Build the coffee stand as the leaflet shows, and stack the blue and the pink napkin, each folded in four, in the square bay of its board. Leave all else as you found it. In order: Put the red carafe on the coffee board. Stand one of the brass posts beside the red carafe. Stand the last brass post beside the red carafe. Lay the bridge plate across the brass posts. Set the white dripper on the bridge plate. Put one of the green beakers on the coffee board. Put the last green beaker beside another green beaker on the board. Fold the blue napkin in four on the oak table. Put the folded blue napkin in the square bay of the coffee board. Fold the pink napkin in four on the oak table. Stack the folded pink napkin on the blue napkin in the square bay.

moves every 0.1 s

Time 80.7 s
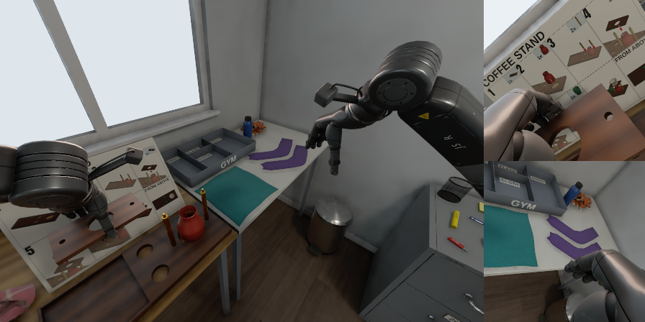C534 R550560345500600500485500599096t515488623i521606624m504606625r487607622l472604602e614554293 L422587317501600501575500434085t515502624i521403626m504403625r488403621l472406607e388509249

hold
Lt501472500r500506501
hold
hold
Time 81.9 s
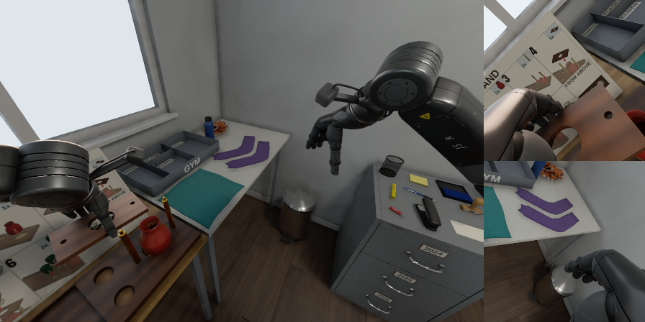C534 R550560345500600500485500599096t515488623i521606624m504606625r487607622l472604602e612554295 L422587317500600501575500434085t516502624i521403626m504403625r487403621l472406607e387509246

Lt499472500r501505501 B500500443
B500500459
B500500475
Li500517501r500504500
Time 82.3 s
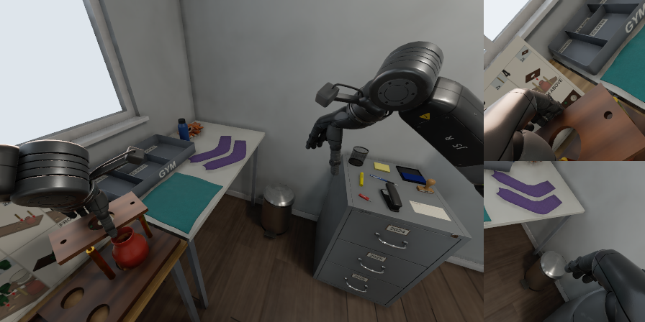C534 R550560345500600500485500599096t515488623i521606624m504606625r487607622l472604602e613554293 L422587317500600501575501434085t516502624i521403626m504403625r488403622l472406607e387509249

hold
hold
hold
hold
L498502504500496500500e499506507
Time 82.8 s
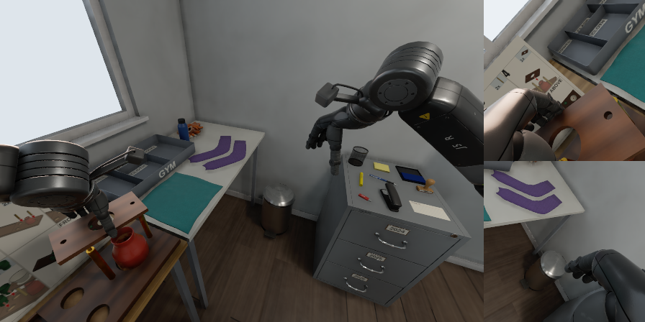C534 R550560345500600500485500599096t515488623i521606624m504606625r487607622l472604602e614554293 L422587317500600501575501434084t515503624i521403626m504403625r488403621l472406607e388509249

L495505510500492500500e499512516
L492509517500488500500e501516523
L491511521500485500500e504517527
L493515516500485500500e504519526
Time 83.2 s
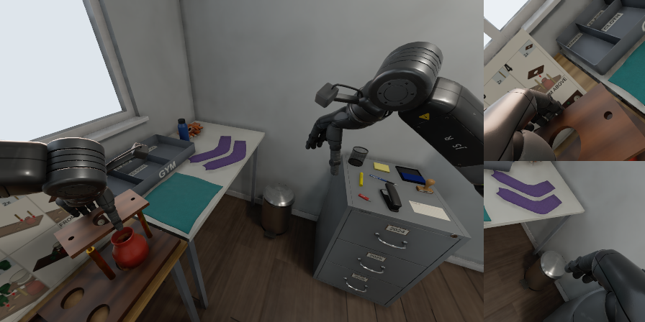C534 R550560345500600500485500599096t515488623i521606624m504606625r487607622l472604602e614554293 L420590323500600501584500446084t515502624i521403626m504403625r488403621l472406607e388515257

L496516510500486500500e502519522
L498513503500490500500e503514516
L499509500500493501500
L500504499
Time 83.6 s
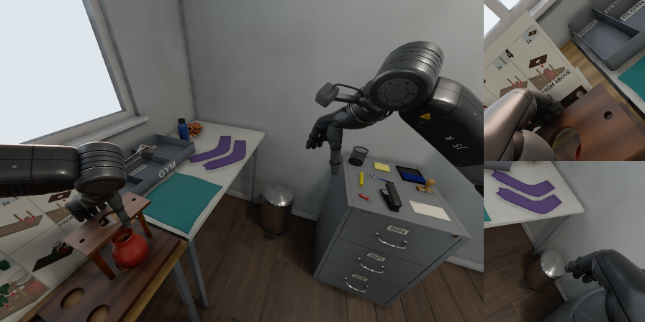C534 R550560345500600500485500599096t515488623i521606624m504606625r487607622l472604602e614554292 L419595326500600500591500459084t515502624i521403626m504403625r488403621l472406607e389520264

L500501498500499500500
L500499499
hold
hold
L500500499
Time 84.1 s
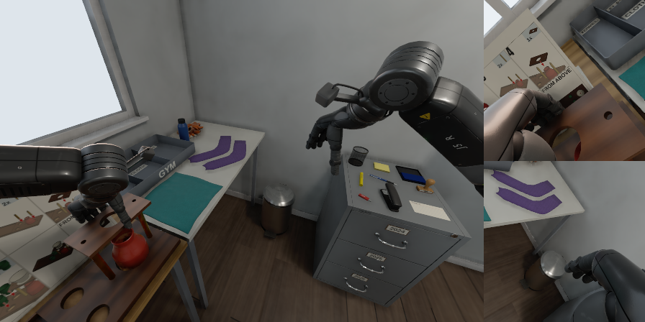C534 R550560345500600500485500599096t515488623i521606624m504606625r487607622l472604602e614554292 L419596326500600500592500461084t515502624i521403626m504403625r488403621l472406607e389520264

L499501499
L499502499
L499503499
L499504499
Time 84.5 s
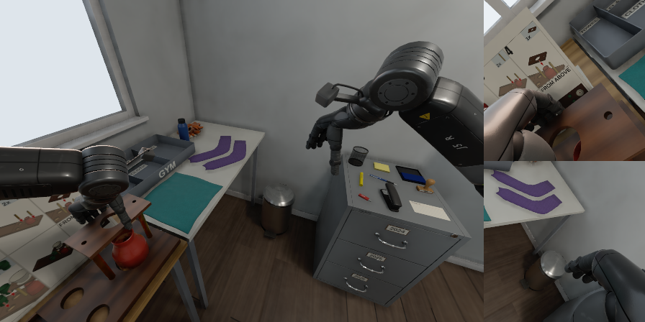C534 R550560345500600500485500599096t515488623i521606624m504606625r487607622l472604602e614554292 L419597326500600500592500461084t515502624i521403626m504403625r488403621l472406607e389521264

L499504500
L499504500
L500504499
L500504499
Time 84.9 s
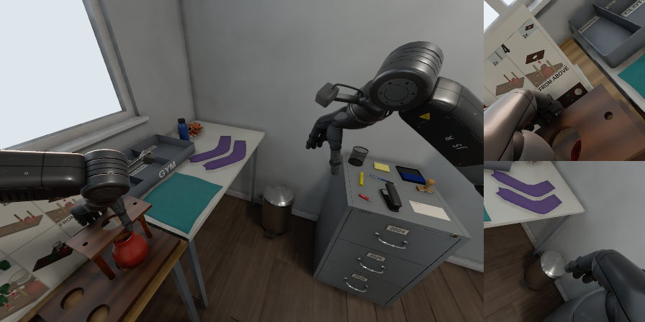C534 R550560345500600500485500599096t515488623i521606624m504606625r487607622l472604602e614554292 L418599326500600500592500461084t515503624i521403626m504403625r488403621l472406607e389521265

L500505499
L500505499
L500505499
L499499499
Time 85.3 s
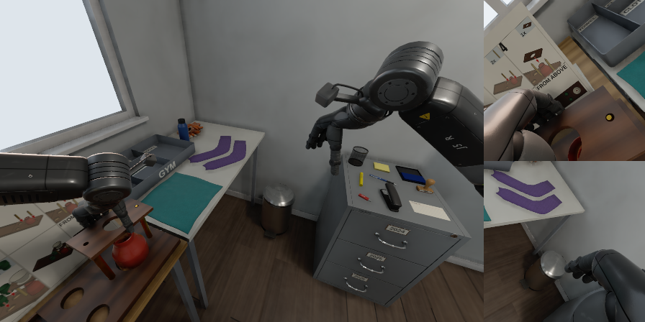C534 R550560345500600500485500599096t515488623i521606624m504606625r487607622l472604602e614554293 L418601326500600500592501461084t515503624i521403626m504403625r488403621l472406607e389522266

hold
L499499499
hold
hold
hold
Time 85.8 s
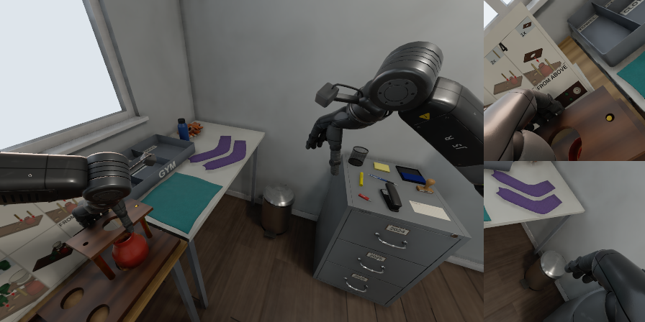C534 R550560345500600500485500599096t515488623i521606624m504606625r487607622l472604602e614554293 L418601326500600500592500461084t515503624i521403626m504403625r488403621l472406607e389522266

L500495498
L500492498
L500489499
L500489499
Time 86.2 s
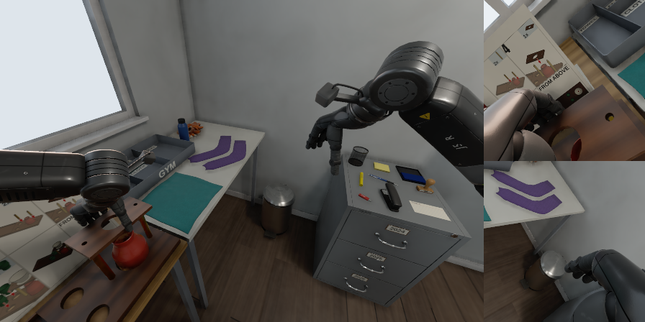C534 R550560345500600500485500599096t515488623i521606624m504606625r487607622l472604602e614554292 L418599326500600500592500461084t515503624i521403626m504403625r488403621l472406607e389521265

hold
Lt501473500i499517502m500508500r501505501
hold
hold
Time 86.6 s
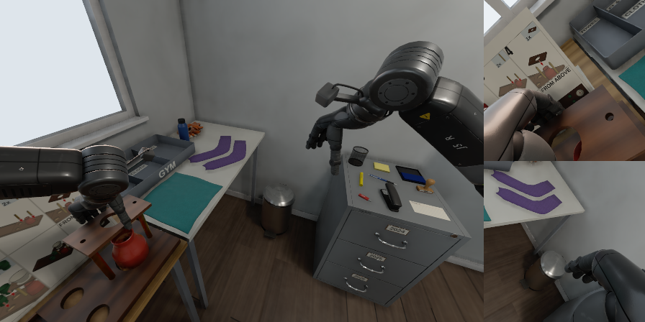C534 R550560345500600500485500599096t515488623i521606624m504606625r487607622l472604602e614554293 L418597326500600500592500461085t515503624i521403626m504403625r488403622l472406607e389520264

hold
L499500499500499500500r501503500
L499502499
L500503499
L500504499
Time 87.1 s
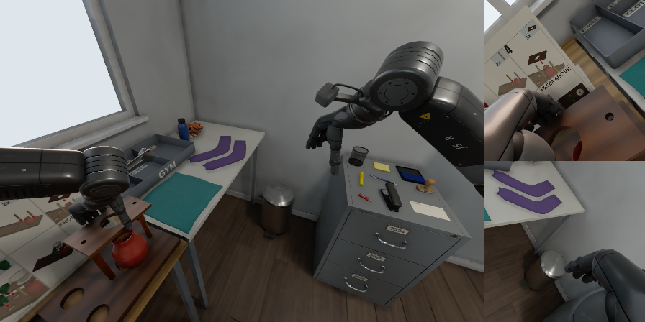C534 R550560345500600500485500599096t515488623i521606624m504606625r487607622l472604602e614554293 L418598326500600500592500461085t515503624i521403626m504403625r488403622l472406607e389521265

L500504499
L500505499
L500504499
L499504499
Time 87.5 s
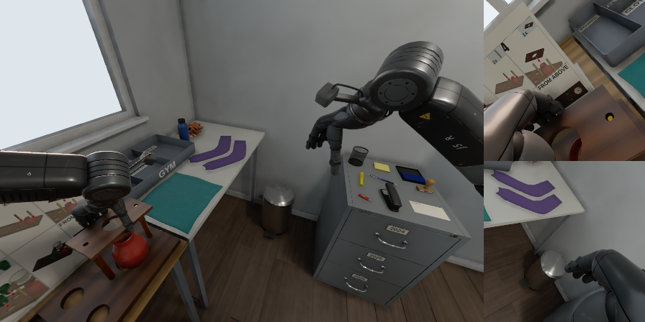C534 R550560345500600500485500599096t515488623i521606624m504606625r487607622l472604602e614554292 L418601326500600500592500461085t515503624i521403626m504403625r488403622l472406607e390521266

L499504499500499500500
L500504499
L500503499
L500502499
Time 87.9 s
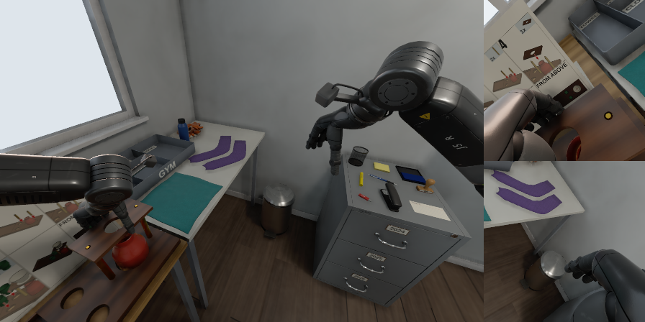C534 R550560345500600500485500599096t515488623i521606624m504606625r487607622l472604602e614554293 L418602326500600500593500462085t515503624i521403626m504403625r489403622l472406607e390522266

hold
L500499499
hold
Lr499504500
L499499499
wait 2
Lt500474500
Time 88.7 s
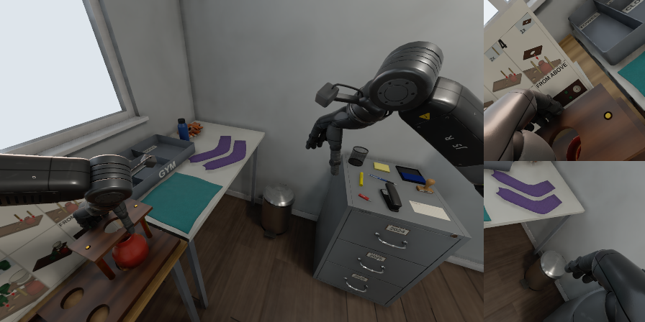C534 R550560345500600500485500599096t515488623i521606624m504606625r487607622l472604602e614554293 L418602326500600500593500462085t515503624i521403626m504403625r488403621l472406607e390522266

Lt500488501i500508501m500504500r500502500
Lt500501500i500499500m500499500r500499500
Ll500499500
Lt500501500i500498500m500498500r500498500l500498499
Lt500501500i500498500m500498500r500497500l500497499
Lt500502500i500498500m500496500r500496500l500496498
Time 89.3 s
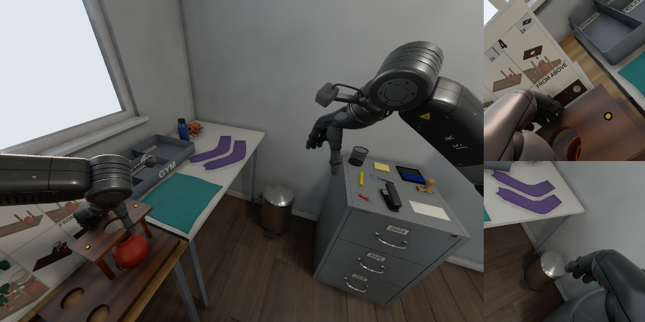C534 R550560345500600500485500599096t515488623i521606624m504606625r487607622l472604602e614554293 L418602326500600500593500462091t515506624i521400626m503401625r488401621l472405607e390522266

Lt500507499i500495499m500492500r500494500l500493497
Lt500506499i500495499r500494500l499492496
Lr500495500
hold
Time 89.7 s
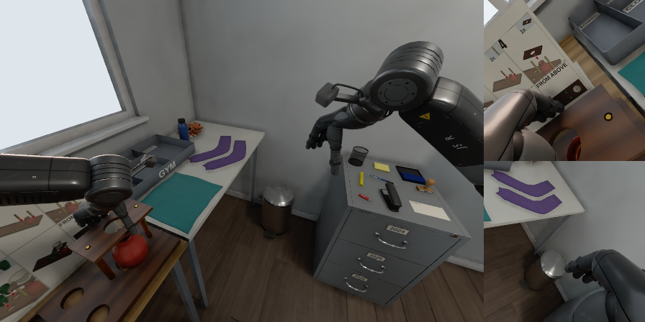C534 R550560345500600500485500599096t515488623i521606624m504606625r487607622l472604602e614554293 L418602326500600500593500462096t515513623i521396625m504393625r488393621l471396603e390522266

hold
Lm501500500
Li500498499
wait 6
L500498499
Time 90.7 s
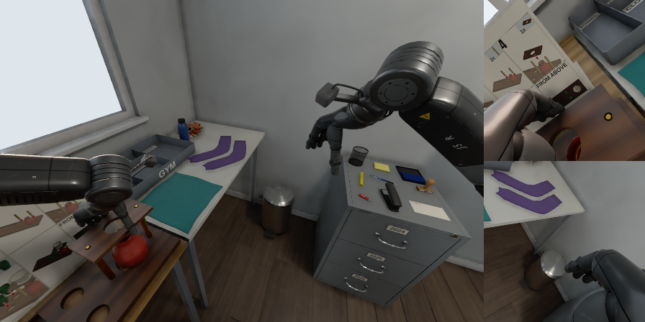C534 R550560345500600500485500599096t515488623i521606624m504606625r487607622l472604602e614554293 L418602326500600500593500462096t515513623i521398625m504393625r488393621l471396603e390522266

L500492499
L500484499
L500477499
L500475499
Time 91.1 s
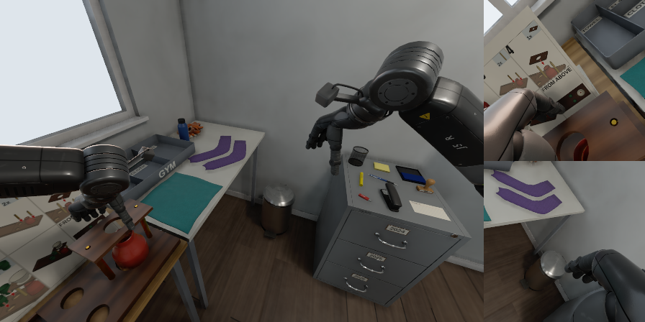C534 R550560345500600500485500599096t515488623i521606624m504606625r487607622l472604602e614554292 L418597326500600500593500462096t515513623i521398625m504393625r488393621l471396603e390520265

L500480499
hold
hold
hold
hold
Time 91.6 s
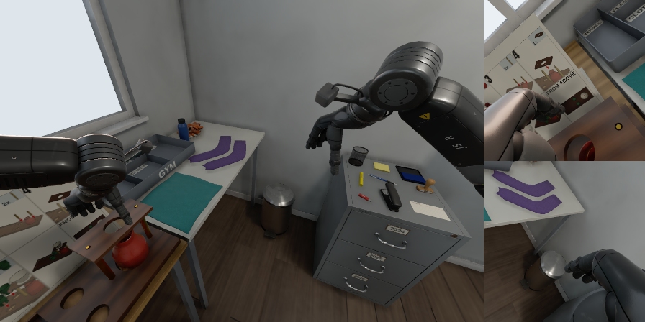C534 R550560345500600500485500599096t515488623i521606624m504606625r487607622l472604602e614554293 L418593326500600500593500462096t515513623i521398625m504393625r488393621l471396603e390518263

hold
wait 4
L500497498t500497501i500498500m500501500r500501500
L501486495t500488502i500504500m500506500r500507500l501504502
L503474492t500483501i500510500m500512500r500512500l501509504
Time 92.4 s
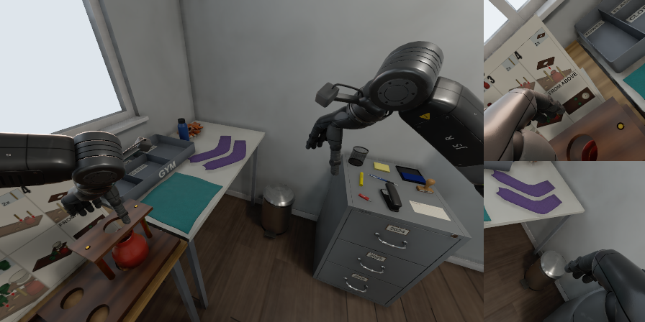C534 R550560345500600500485500599096t515488623i521606624m504606625r487607622l472604602e614554292 L419589325500600500593500462091t515505625i521401626m504397625r488398621l472399604e390517262

L504466490i500512500m500512500r500512500
L504468490t500490500i500511500m500512500r500512500l500505503
L503479493t500489500i500511500m500512500r500512500l500506503
L501491497t500486500i500511500m500512500r500512500l500511503e499500498
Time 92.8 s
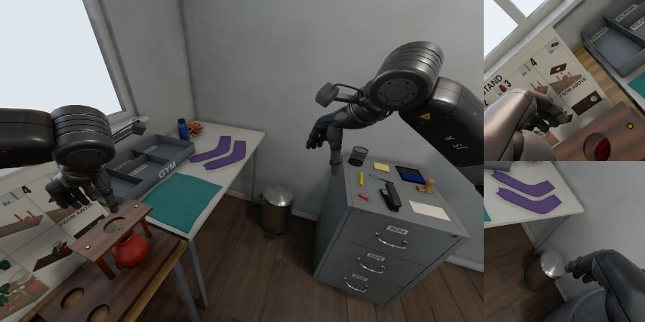C534 R550560345500600500485500599096t515488623i521606624m504606625r487607622l472604602e614554293 L420579323500600500593500462064t515492624i521414626m504412625r488412621l472406607e390512258

Lt500488500i500511500m500512500r500512500l500515502
Lt500491500i500511500m500512500r500512500l500512500
Lt500498500i500505500m500505500r500505500l500510499
Lt500498500i500504500m500505500r500505500l500504500
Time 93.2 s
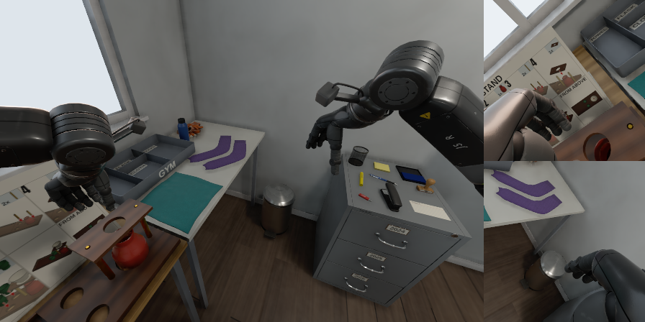C534 R550560345500600500485500599096t515488623i521606624m504606625r487607622l472604602e614554293 L420579322500600500593500462038t515480624i520427626m504425625r488426622l472424609e390512258

Lt500501500m500501500l500503500
Lt500493499i500505499m500503500
L499499499t500499500i500501500m500501500
L497499499499501500500t500492498i500504499m500503499
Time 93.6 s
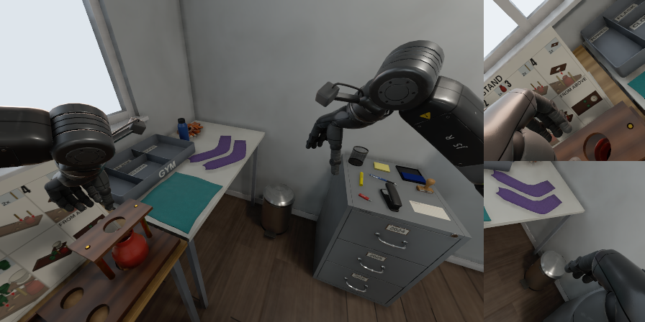C534 R550560345500600500485500599096t515488623i521606624m504606625r487607622l472604602e614554293 L420579322500600500593500462032t515476624i520430625m504428625r488428621l472426609e390512258

L494497498499501501500t500502500i501498500m500501500
L490495498498501502500
L486494498497501502500e499495493
L481493498496501502500e499494491
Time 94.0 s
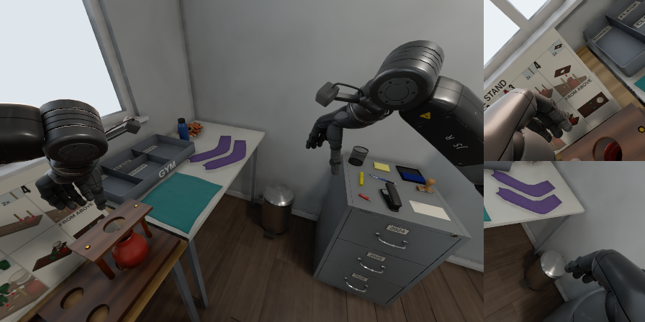C534 R550560345500600500485500599096t515488623i521606624m504606625r487607622l472604602e614554293 L416578322498600497592501461033t515477624i521429625m504429625r488428621l472426609e389512256

L477490497495502503500e498493488
L473489495494503504500e497494487
L469487493493503504500e496493484
L465486491492503503500e495493482
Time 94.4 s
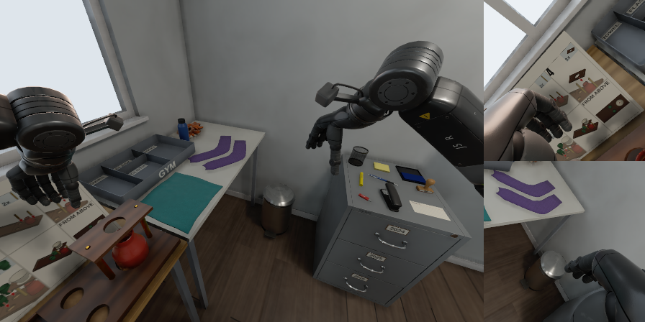C534 R550560345500600500485500599096t515488623i521606624m504606625r487607622l472604602e614554293 L404573320493599487590501457034t515478624i521429625m504429625r488428621l472426609e388510251

L462484489492503503500e495494480
L458483486491504503500e495494478
L455482483490504503500e495495476
L452481480489505502500e495495475
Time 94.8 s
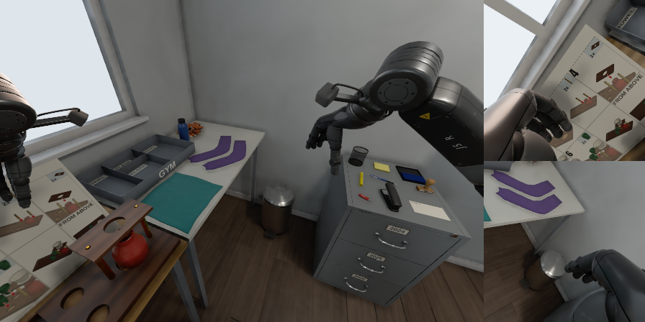C534 R550560345500600500485500599096t515488623i521606624m504606625r487607622l472604602e614554293 L387567314488596475588498452034t515478624i521429625m504429625r488428621l472426609e386507242

L451482476488505501500e494496474
L449482472488506499500e494497472
L448483467488507498500e494499470
L448485463487507497500e494501470
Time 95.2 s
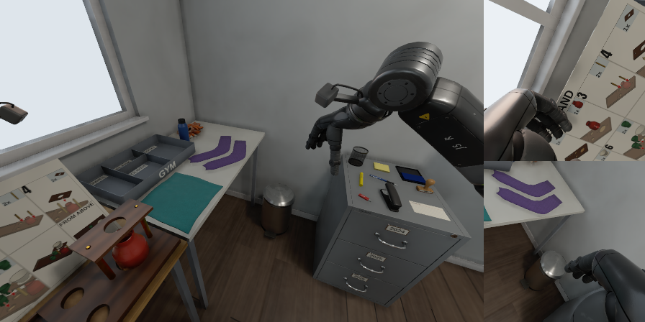C534 R550560345500600500485500599096t515488623i521606624m504606625r487607622l472604602e614554293 L369561304488592462584489447034t515478624i521429625m504429625r488428621l472426609e383506230

L447486459487508497500e494503469
L448489456487510495500e493505469
L449492452487511494500e493507469
L450496449488512492500e494509469
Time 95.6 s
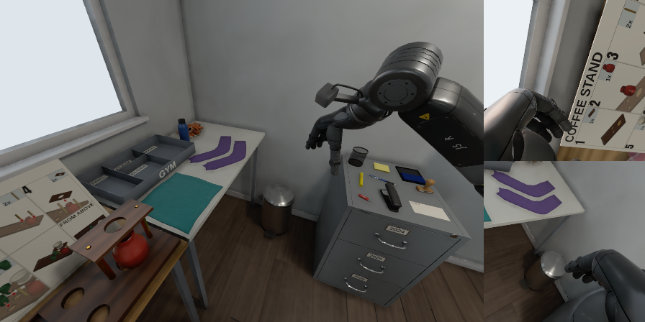C534 R550560345500600500485500599096t515488623i521606624m504606625r487607622l472604602e614554293 L345556283489584446574471439034t515478624i521429625m504429625r488428621l472426609e381509218

L452500447489513491500e494512470
L456504447489514491500e494514472
L458508446490516490500e493515473
L461513446490517490500e493517475
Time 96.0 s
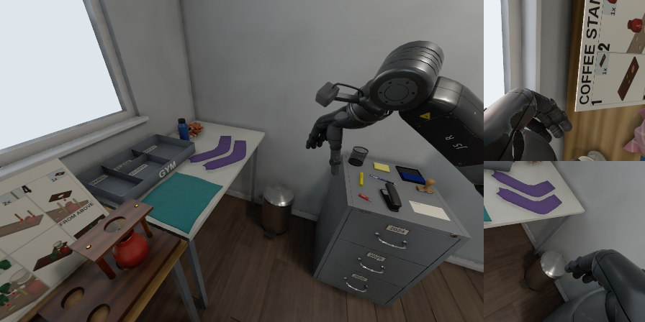C534 R550560345500600500485500599096t515488623i521606624m504606625r487607622l472604602e614554293 L327559261489578438555453431034t515478624i521429625m504429625r488428621l472426609e378514206

L464517448492518489500e494519477
L467522449492520489500e494521479
L470524452493521489500e494521481
L474528455494522489500
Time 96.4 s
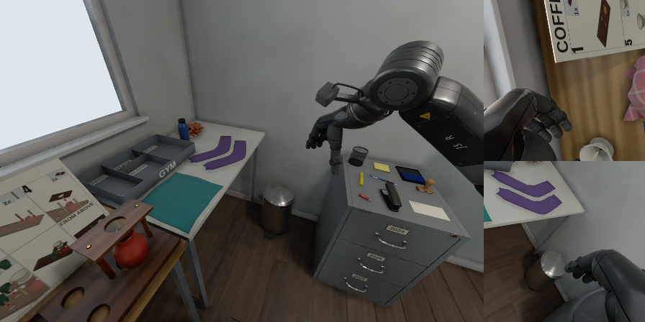C534 R550560345500600500485500599096t515488623i521606624m504606625r487607622l472604602e614554293 L313568241483573434526439425034t515478624i521429625m504429625r488428621l472426609e375523197

L477530458495522490500
L479532462496523490500
L482532466497523491500
L484533470498523491500e495522492
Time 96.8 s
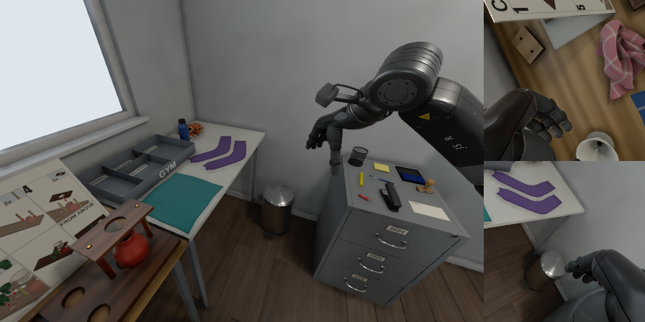C534 R550560345500600500485500599096t515488623i521606624m504606625r487607622l472604602e614554293 L305582226473574438493434425034t515478624i521429625m504429625r488428621l472426609e373531192

L486533474498523492500e495523494
L488532478499523492500e494521498
L490531481499522493500e496520498
L492529484500521494500e495519499
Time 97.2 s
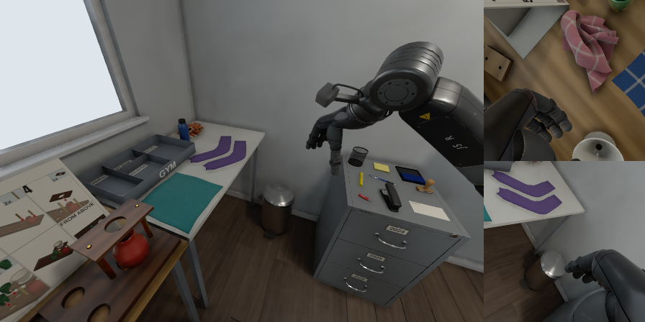C534 R550560345500600500485500599096t515488623i521606624m504606625r487607622l472604602e614554293 L300594218464576446467436431034t515478624i521429625m504429625r488428621l472426609e371540190

L493528488500521495500e496518500
L493525490500520496500e497515501
L494523492500518496500e497514503
L495519494501517497500e496512503
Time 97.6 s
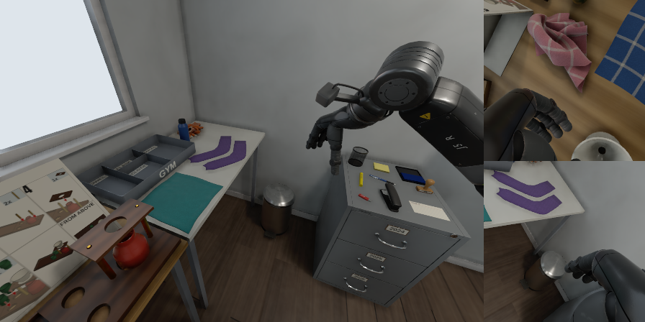C534 R550560345500600500485500599096t515488623i521606624m504606625r487607622l472604602e614554293 L296605214456579457445439443034t515478624i521429625m504429625r488428621l472426609e370546191

L497518496501516497500e497510503
L497515497501514498500e497509503
L498513498500512498500e498509503
L498510498500511499500e498508502
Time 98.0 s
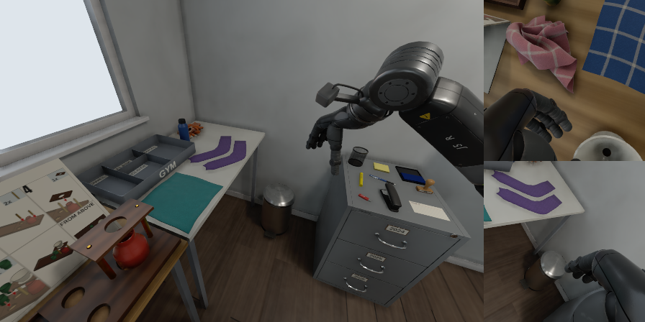C534 R550560345500600500485500599096t515488623i521606624m504606625r487607622l472604602e614554293 L294612213451581468433441455034t515478624i521429625m504429625r488428621l472426609e369550192

L499508499500509499500
L499506499500507499500
L500504500500505499500
L500502501
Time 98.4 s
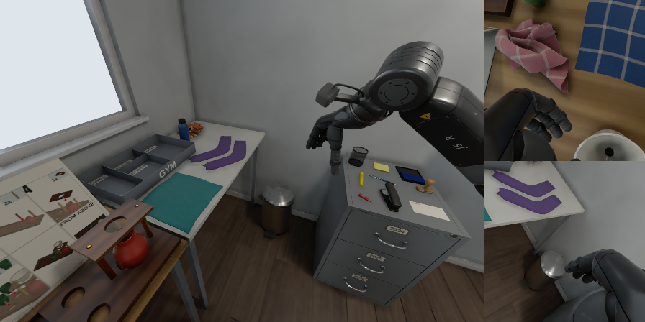C534 R550560345500600500485500599096t515488623i521606624m504606625r487607622l472604602e615554293 L294615212449582473427442462034t515478624i521429625m504429625r488428621l472426609e369552192

hold
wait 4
L502498501
L503498501
hold
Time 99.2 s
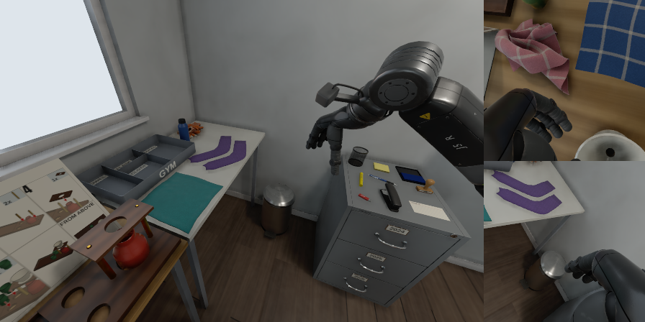C534 R550560345500600500485500599096t515488623i521606624m504606625r487607622l472604602e614554293 L294615213449582474427443463034t515478624i521429625m504429625r488428621l472426609e369552192

hold
hold
L502505496500501500500
L503511491
L501518487
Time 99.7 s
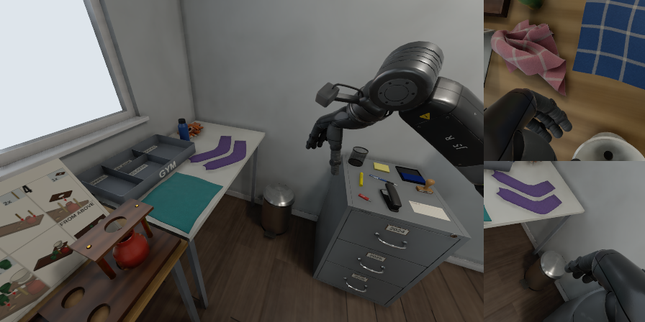C534 R550560345500600500485500599096t515488623i521606624m504606625r487607622l472604602e614554293 L294618211449582474427443463034t515478624i521429625m504429625r488428621l472426609e369552191

L498521487501500500500
L494521490
L492517494
L493511497
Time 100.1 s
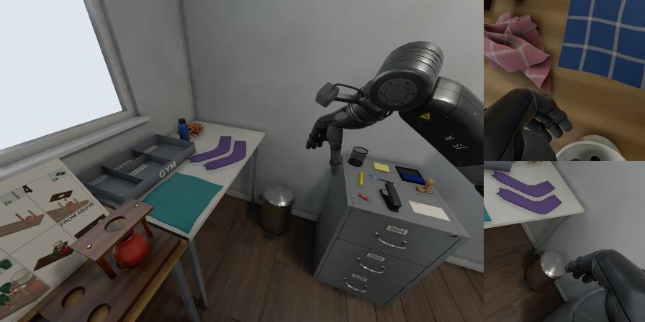C534 R550560345500600500485500599096t515488623i521606624m504606625r487607622l472604602e614554293 L292626207449582475427443463034t515478624i521429625m504429625r488428621l472426609e368554194

L495506499
hold
hold
hold
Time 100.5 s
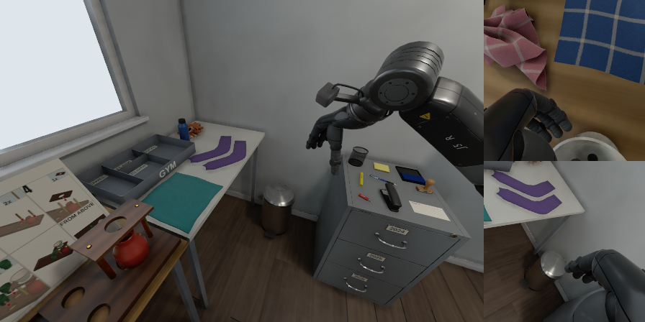C534 R550560345500600500485500599096t515488623i521606624m504606625r487607622l472604602e615554293 L291628206449582475427443463034t515478624i521429625m504429625r488428621l472426609e367556196

Lt500496500i500504500m500505500r500505500l500505500
hold
Li500504500m500505500r500505500l500505500
Lt500497500i500504500m500505500r500505500l500505500
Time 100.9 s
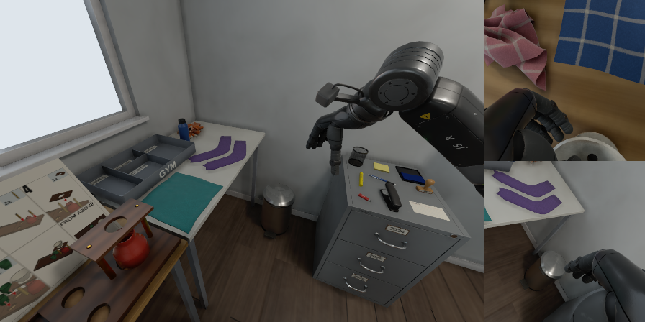C534 R550560345500600500485500599096t515488623i521606624m504606625r487607622l472604602e615554293 L291628206449582475427443463026t515474624i521433625m504434625r488433621l472431609e367556196

Lt500497500i500504500m500505500r500505500l500505500
Lt500497500i500504500m500505500r500505500l500505500
Lt500497500i500504500m499505500r500505500l500505500
Lt500496500i500504500m499505500r500505500l500505500
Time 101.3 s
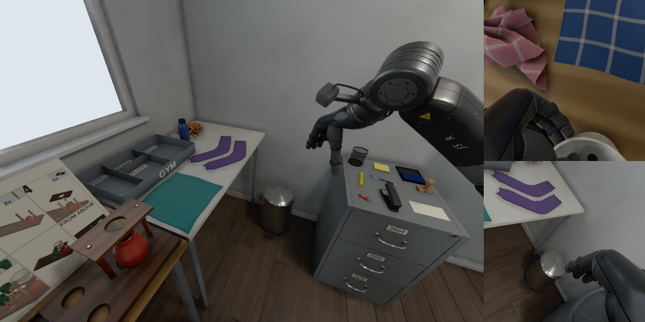C534 R550560345500600500485500599096t515488623i521606624m504606625r487607622l472604602e614554293 L291628206449582475427443463016t516471624i521438625m504441625r488440622l472438609e367556196

Li500504500m500505500r500505500l500505500
Lt499496500i500504500m500505500r500505500l500505500
Lt499496500i500504500m500505500r500505500l501505500
Lt500496500i500504500m500505500r500505500l501505500
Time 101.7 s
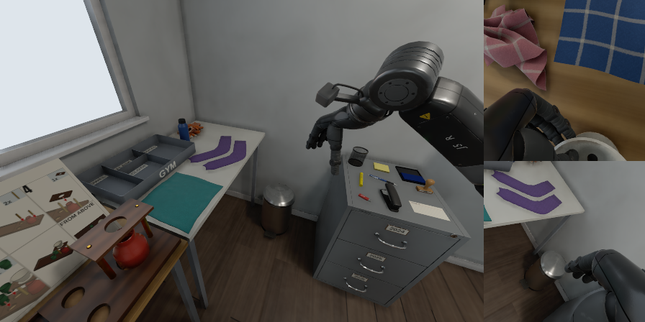C534 R550560345500600500485500599096t515488623i521606624m504606625r487607622l472604602e614554293 L291628206449582475427443463006t515466624i521443625m504447626r488447622l472444609e367556196

Lt500496500i500505500m500501499
Lt500496500i500505500l500502500
Lt500495500i500505500
Lt500497499i499502499m500502499r500502500l500502500
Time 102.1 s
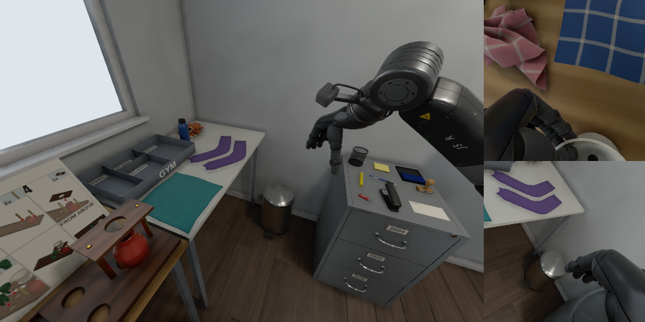C534 R550560345500600500485500599096t515488623i521606624m504606625r487607622l472604602e614554293 L291628206449582475427443463001t515463625i522447626m504447625r488449622l473447609e367556196

Lt501489496i499506497m501504499r500503500l500503500
Lt502481492i499510495m501506498
L501496500t503479491i499512495
L501490500t502479491i499512495m500507497r500501500l500501500
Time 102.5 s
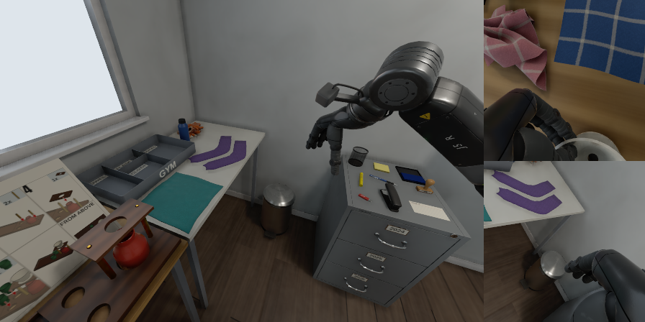C534 R550560345500600500485500599096t515488623i521606624m504606625r487607622l472604602e615554293 L291628206449582475427443463000t515461624i521447625m504448625r488452622l472450609e367556196

L505481503t502480492r500501500l500501500
L512473508500499500500
L522470515499498501500
L533471522499496501500
